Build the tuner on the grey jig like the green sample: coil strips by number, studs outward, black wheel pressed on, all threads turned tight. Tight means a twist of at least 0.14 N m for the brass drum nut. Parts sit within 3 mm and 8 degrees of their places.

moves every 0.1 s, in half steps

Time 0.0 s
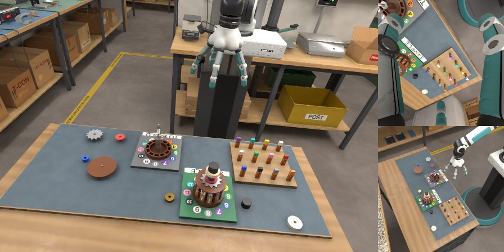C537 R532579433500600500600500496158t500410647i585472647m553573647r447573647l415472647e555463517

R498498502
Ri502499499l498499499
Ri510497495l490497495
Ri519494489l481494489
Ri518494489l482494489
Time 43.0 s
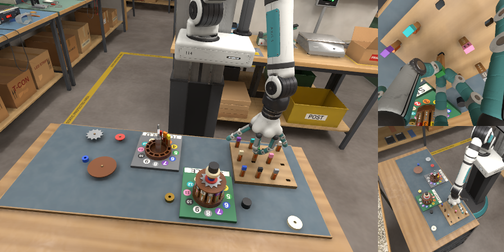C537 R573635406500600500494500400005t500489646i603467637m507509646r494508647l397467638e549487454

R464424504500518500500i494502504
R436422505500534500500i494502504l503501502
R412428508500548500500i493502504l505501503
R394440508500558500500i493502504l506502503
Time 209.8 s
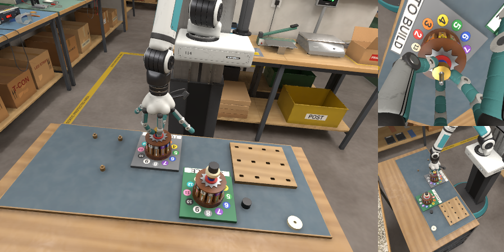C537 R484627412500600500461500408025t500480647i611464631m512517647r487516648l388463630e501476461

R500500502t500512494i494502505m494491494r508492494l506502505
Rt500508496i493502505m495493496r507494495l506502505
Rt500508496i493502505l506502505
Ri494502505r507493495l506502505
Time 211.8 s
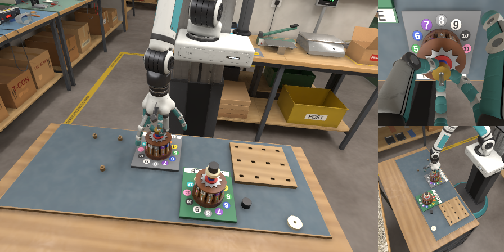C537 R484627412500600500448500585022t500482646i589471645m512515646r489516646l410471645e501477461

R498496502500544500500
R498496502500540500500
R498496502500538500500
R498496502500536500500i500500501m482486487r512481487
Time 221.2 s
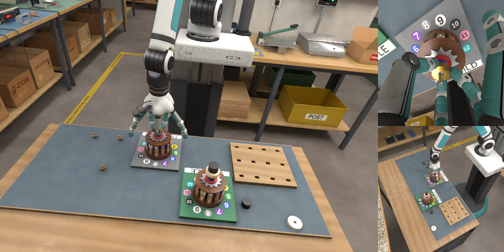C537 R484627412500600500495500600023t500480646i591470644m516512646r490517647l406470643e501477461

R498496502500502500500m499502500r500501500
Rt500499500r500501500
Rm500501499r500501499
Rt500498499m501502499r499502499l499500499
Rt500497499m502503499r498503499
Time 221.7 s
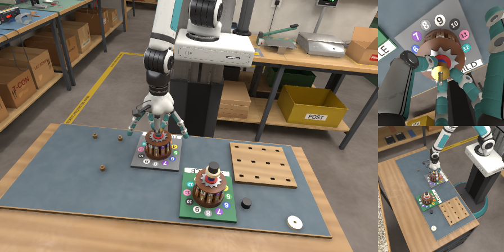C537 R484627412500600500495500600028t500477646i593470643m516514645r489519646l405469641e501477461

Rm501503500
R500498502500498500500i506498497m500503501r498502501l494498497
R500498502500488500500t500500501i513496492m499503501r498500500l491497494
R500500502500474500500t500499501i519494487m498503501r498498500l484495488
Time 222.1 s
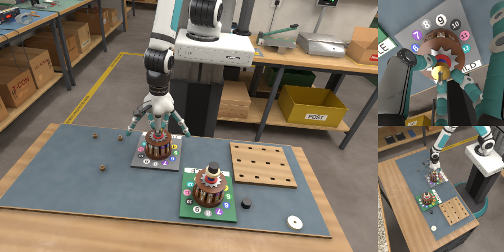C537 R484627412500600500492500600033t500475646i599468640m516517646r487521647l400468639e501476461

R498500502500454500500t500502501m496500501r501495500
R498500502500440500500t500504500m496498500
R500500502500448500500m496497500r503496500
R500500502500466500500t500505500m497496500r503496500
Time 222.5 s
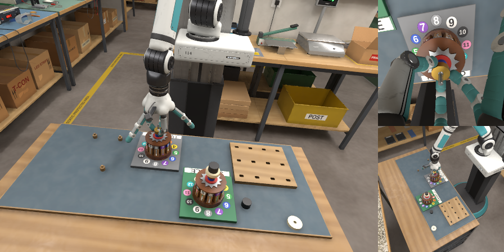C537 R484627412500600500454500589026t500478647i612464630m512517647r487517647l388464629e501477461

R500500502498482500500t500499500m497496500r501500500
Rt500508496i499500500m496494496r505493496l501500501
Rt500519489i497501502m491486490r511485490l502501502
Rt500524485i494502505m488483487r513482487l505501504
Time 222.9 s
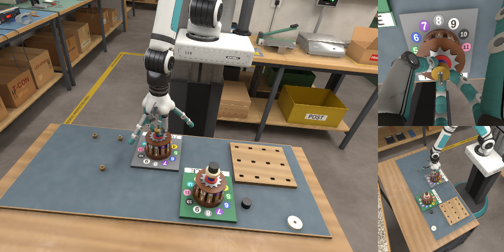C537 R484627412500600499450500586023t500480646i608465634m511516646r489516647l389464630e501477461

Rt500520488i494502505m491486490r511485489l506502505
Rt500522487i496501503m490484489r512482488l506502505
Rt500524485i497501502m489482487r513480486l506502505
Rt500526482m487480485r514478484l506502504
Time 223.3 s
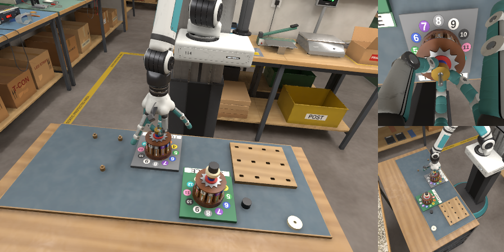C537 R483628412500600499450500587022t500480646i599468641m510515646r489516646l396466636e501477461

Rl506502504
R500498502500512500500i502499499l506502504
R500498502500528500500l506502504
R500496502500534500500t500524484m488481486r513479485l506502503
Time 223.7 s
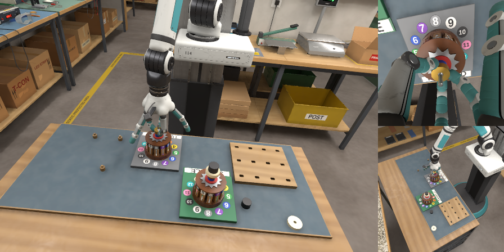C537 R484628412500600500462500592022t500481645i599468641m511514646r491517646l403468640e501477461

R500496502500532500500t500519489i501500500m490486490r508482489l506502504
R500498502500526500500t500517490m489487491r506482490l505502503
R500498502500522500500t500520488m486486489r507479488
R498496502500514500500t500523486m484485487r508477486l505501502
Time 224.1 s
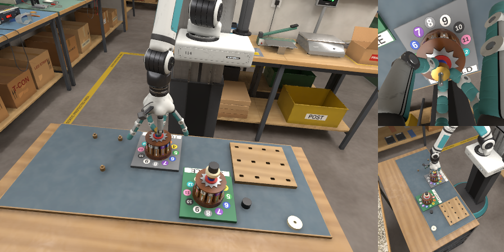C537 R484628412500600500479500598022t500481645i598468641m514513646r491517646l408470644e501477461

Rt500525483m482484485r509475484
hold
R500498502500502500500m482485485
Rm481485485r509475483
hold
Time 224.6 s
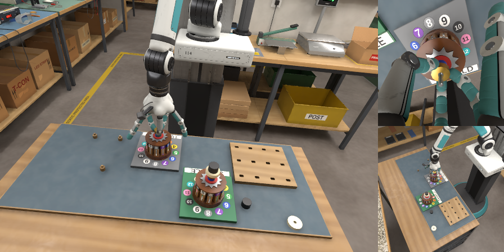C537 R484628412500600500480500598021t500481645i598468642m513513645r489515646l411471645e501477461

hold
Rm480485485r512478484
hold
hold
hold
Rt501524484m479486485r513479485
hold
hold
hold
Rt501524484m478487484r514479484
hold
hold
hold
hold
Rt501524484m477487484
hold
hold
hold
Rt501524484m477487484r515480484
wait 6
Rt501520488m482486487r513483488
Rt500508496i501500500m493495496r505493496
Rt500499500m500501500r499500500
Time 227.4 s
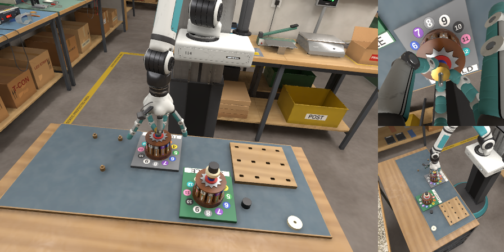C537 R484628412500600500480500598022t500481645i598468641m512515646r488515646l411471645e501477461

hold
Rm500501500r499500500
Rt500500499i499500501r500501499
Rt500498500i501499500m501502500r499503500l497499499
Ri501499499m501503499
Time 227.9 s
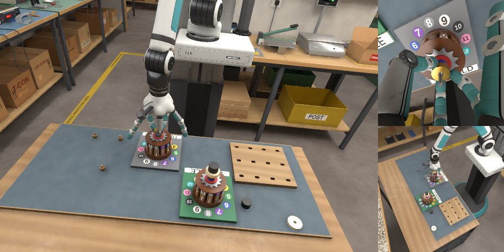C537 R484627412500600500480500598028t500478645i599468641m513517646r487518646l410470644e501477461

Rt500498500r499502500
Rt500499500i506498496m501502500r499501500l492498496
Rt500499501i509497494m501502501r499501500l487496492
Ri514496489r499501500l487496492
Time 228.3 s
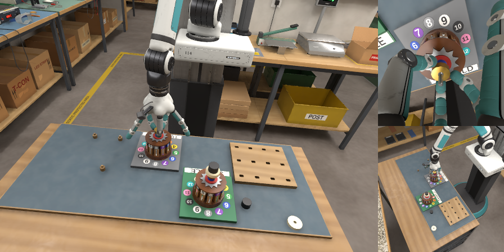C537 R484627412500600500480500598032t500476646i602467638m514519646r486519646l400467639e501477461

Rt500499501i510497492r499501500l488496491
Rl490497492
Ri505499496
R498494502t500498500i503499497m501502500r499502500
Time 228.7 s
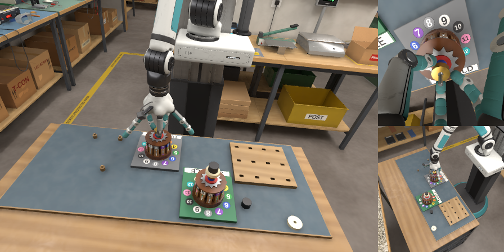C537 R484627412500600500480500598033t500475647i611464631m515520646r485520646l389464631e501477461

R498474502t500495500m503504500r497504500l498499498
R500452502t500492500i502499498m505507500r495507500
R504436500t500493500
R510432497
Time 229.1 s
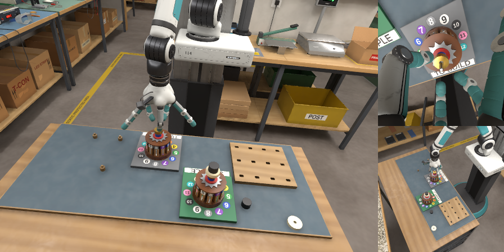C537 R484617412500600500481500598048t500467647i612463630m519526646r481526646l388463629e503472467

R527442487500496498500
R547456475500492498500
R570470460500490500500
R585480450500488500500
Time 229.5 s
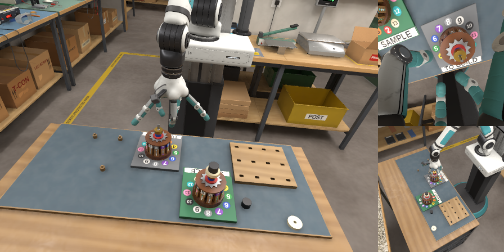C537 R496608405500600500475500597051t500467647i613463629m520527646r480527646l388463629e509469471

R594490445500488500500
R598498445500486500500
R598506445500486498500
R596512445500486498500
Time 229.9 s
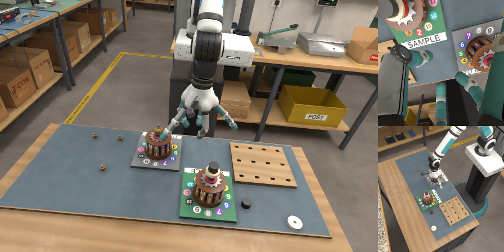C537 R514609394499600500466500594051t500467647i613463629m520527646r480527646l388463629e517472464

R596516445500486498500
R598522445498486498500
R598528445498486498500
R596534443498488498500
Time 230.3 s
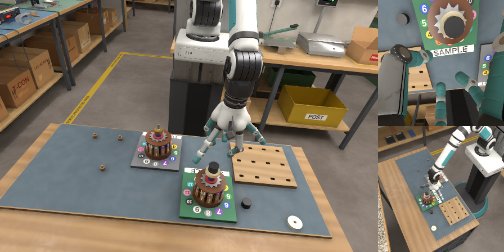C537 R539614380499600500455500590051t500467647i613463629m520527646r480527646l388463629e527480454

R596540443500488498500
R596546445500486498500
R596554445498486498500
R596560445498486498500
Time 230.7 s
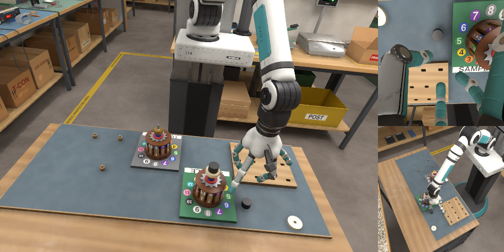C537 R557624369500600501448499585051t500467647i613463629m520527646r480527646l388463629e538494443

R596562443498486498500
R596562443498486498500
R594560445498488498500
R591556448498488498500
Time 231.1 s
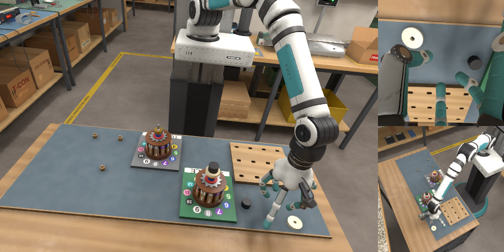C537 R581639355500600501439499579051t500467647i613463629m520527646r480527646l388463629e549516434

R577546455498488498500
R560538463498490498500
R536526478
R515518490
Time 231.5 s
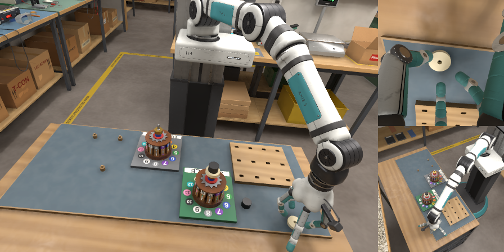C537 R593647348500600500434500575051t500467647i613463629m520527646r480527646l388463629e555537431

R504508498
hold
hold
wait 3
R496496502
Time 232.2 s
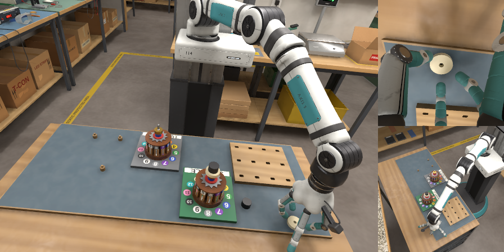C537 R593648348500600500434500575051t500467647i613463629m520527646r480527646l388463629e555539431

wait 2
R498496502
hold
R498498502
R498502502
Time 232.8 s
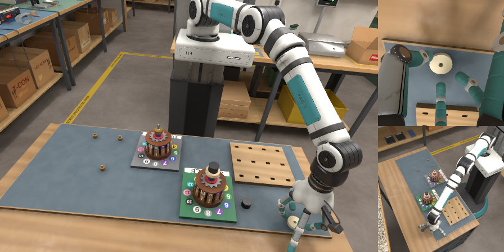C537 R593648348500600500434500575051t500467647i613463629m520527646r480527646l388463629e555539431

R498506502
R498506502
R498506502
R498506502
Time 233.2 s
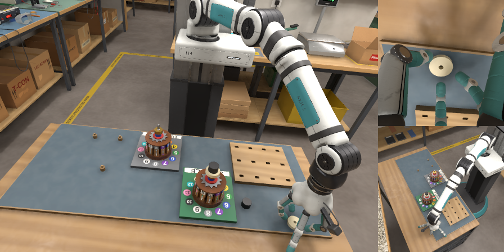C537 R593650347500600500434500575051t500467647i613463629m520527646r480527646l388463629e555540431

R498508502
R498508502
R498508502t500501500m499499500r501500500
R498504502t500505500m497496500r503497500
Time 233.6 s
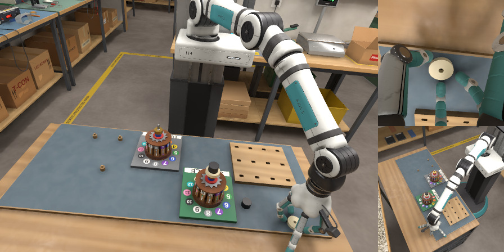C537 R593652347500600500434500575051t500467647i613463629m520527646r480527646l388463629e555543431

R498502502t500508500m495494500r505494500
Rt500510500m494492500r506491500
Rt500511500m493491500r507491500
Rr505493500
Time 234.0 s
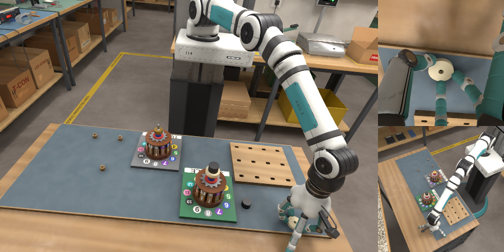C537 R593652347500600500434500575036t500475648i613463629m515521648r484522647l388463629e555543431

Rt500504497i499500501m498497497r502497497l501501501
Rt500509493i496501504m495493494r505493494l505502504
Rt500513492i493502506m493490493r507491493l506502505
Ri493503506m493491494l506502505
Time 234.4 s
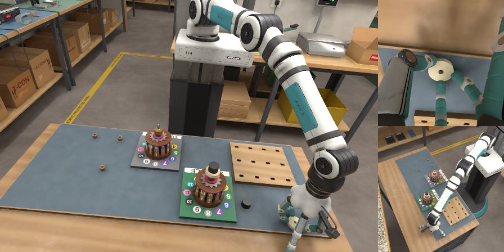C537 R593653347500600500434500575034t500476646i610464632m515521646r485521646l391465632e556544431

Rt500512494i494502505m494492495l506502505
Ri494502505l506502505
Ri494502505l506502504
R496494504i494502504l506502504
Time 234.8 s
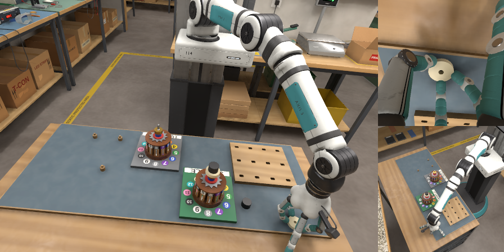C537 R593653347500600500434500575034t500476646i603467638m515521646r485521646l398467638e556543431

R493478507i497501502l507502504
R487458508l507502504
R472442517i497501502l507502504
R451436530
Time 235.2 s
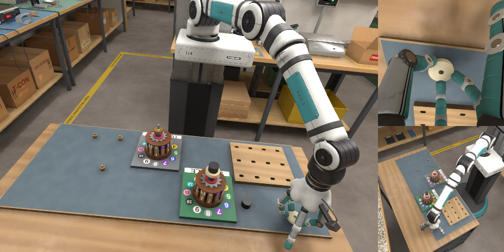C537 R590645349500600499434501575034t500476646i599468640m515521646r485521646l406469642e554533431

R428432542l505502503
R413430552
R406428557
R402428559
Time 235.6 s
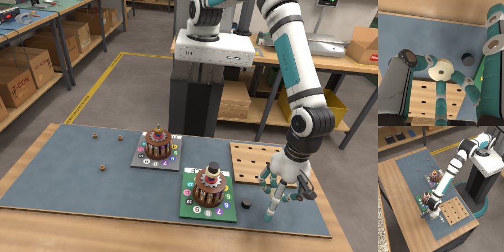C537 R573631359501600499434501575034t500476646i596469642m515521646r485521646l410471645e546507437

R400430559
R398434560502498502500
R398440560
R398446560
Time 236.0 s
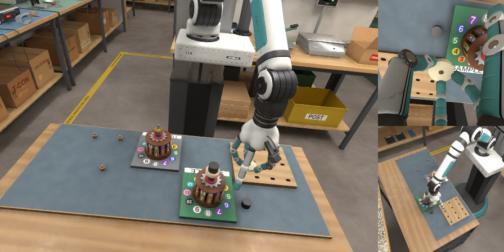C537 R555619370500600499434501575034t500476646i596469642m515521646r485521646l411471645e534488448

R398458560
R398470560
R398480558
R398488560
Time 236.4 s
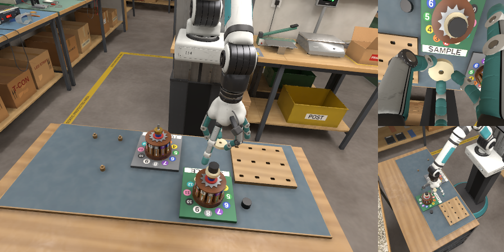C537 R531610384500600499434501575034t500476646i596469642m515521646r485521646l411471645e524477458

R398496560
R400502559m493492496
R400504557
R400508559
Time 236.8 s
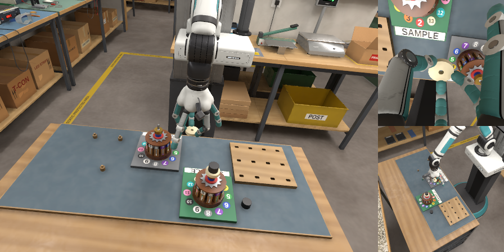C537 R509611397501600500434501575034t500476646i596469642m515521646r485521646l411471645e515472465

R400512559
R404512557
R417512550
R434514540
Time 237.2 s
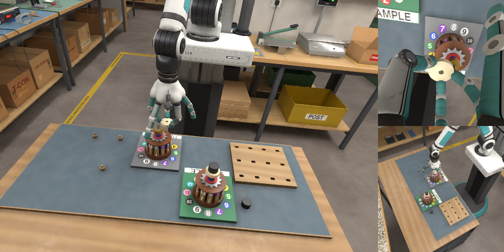C537 R489613408501600500434501575034t500476646i596469642m515521646r485521646l411471645e507470469

R457514527
R477512515
R493508507
hold
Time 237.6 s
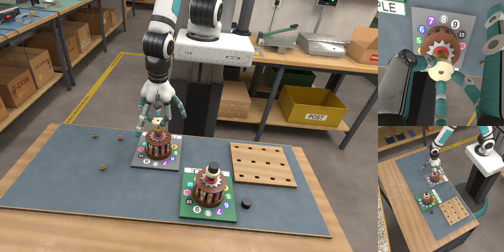C537 R483616412500600500434500575034t500476646i596469642m515521646r485521646l411471645e504471468

hold
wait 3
R500500502
hold
Rm492492496r508492495
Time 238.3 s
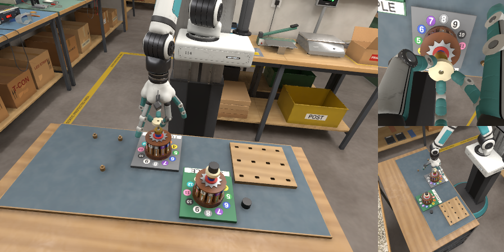C537 R483617412500600500434500575034t500476646i596469642m515521646r485521646l411471645e504471468

R500498502
hold
hold
R500500502
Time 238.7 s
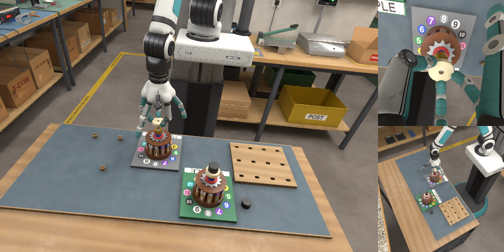C537 R483617412500600500434500575034t500476646i596469642m515521647r485521646l411471645e504471468

R502502502
R502504502
R500506502
R498506502
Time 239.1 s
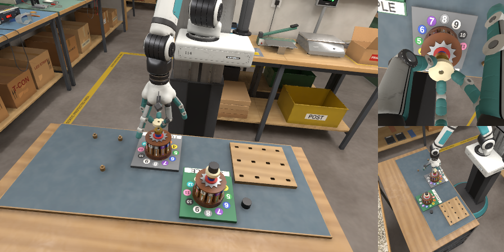C537 R484617412500600500434500575034t500476646i596469642m515521647r485521646l411471645e504472467

R498506502
R500508502
R500510502
R500510500
